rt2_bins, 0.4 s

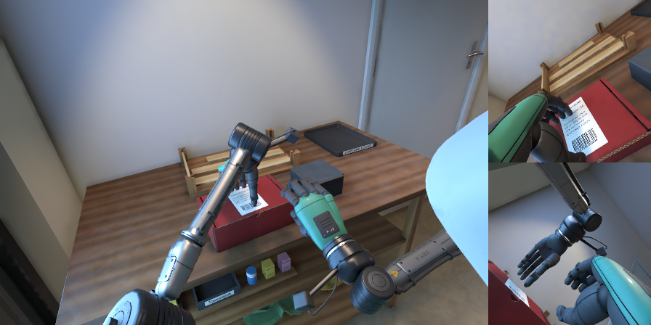R 520 -15 140, 93 -9 -36, 37 16 92, 35, tips 15 22 125, 21 72 126, 4 72 125, -12 73 122, -27 74 109. L 641 42 116, 4 -5 -100, -100 -4 -4, 65, tips 15 -9 125, 21 -86 125, 4 -91 126, -13 -87 122, -28 -89 109. Base. Camera 108 218 507, 83 -28 -48, -36 -93 -10

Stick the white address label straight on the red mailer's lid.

0 128 128 128 128 128 128 161 128 128 128 128 128 128 128 128 128 128 128 128 128 128 128 112 174 162 128 128 128 78 128 128 128 128 128 128 128 133 128 128 128 128 128 128 128 128 128 128
